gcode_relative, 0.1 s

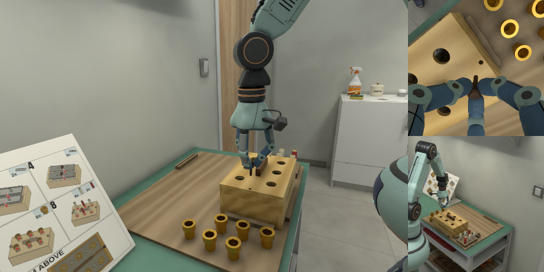R 322 276 171, 0 -1 -100, 75 66 0, 8, tips 0 -13 145, 9 5 146, -10 6 145. Base. Camera 42 701 399, 68 -66 -30, -71 -71 -5

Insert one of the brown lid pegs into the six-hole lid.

G91 G1 X-0.9 Y1.8 Z-5.3 A0.0 B0.0 C0.0 S0.0
M100 (thumb) 0.0 -1.3 0.9
M100 (index) 1.5 1.0 1.0
M100 (middle) -2.3 -0.3 1.4
